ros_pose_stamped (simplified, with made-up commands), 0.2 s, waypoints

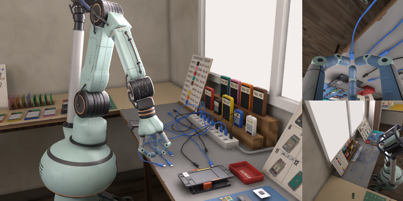R 127 -322 38, 13 -17 -98, 99 12 11, 12, tips 0 -14 133, 12 7 133, -12 7 132. Base. Camera -208 -1157 515, 34 89 -29, 93 -37 -4
pose: {position: {x: 0.1273, y: -0.3222, z: 0.0383}, orientation: {x: 0.662, y: 0.741, z: -0.021, w: 0.109}}
gripper: {position: 0.0122}
thumb: {thumb_x: 0.0000, thumb_y: -0.0142, thumb_z: 0.1330}
index: {index_x: 0.0120, index_y: 0.0070, index_z: 0.1331}
middle: {middle_x: -0.0124, middle_y: 0.0069, middle_z: 0.1323}
base: {forward: 0.0000, left: 0.0000, turn_left: 0.000}

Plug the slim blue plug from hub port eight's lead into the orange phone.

pose: {position: {x: 0.1272, y: -0.3240, z: 0.0166}, orientation: {x: 0.658, y: 0.745, z: -0.022, w: 0.106}}
gripper: {position: 0.0118}
thumb: {thumb_x: 0.0000, thumb_y: -0.0144, thumb_z: 0.1325}
index: {index_x: 0.0120, index_y: 0.0072, index_z: 0.1327}
middle: {middle_x: -0.0118, middle_y: 0.0067, middle_z: 0.1327}
base: {forward: 0.0007, left: 0.0005, turn_left: 0.000}
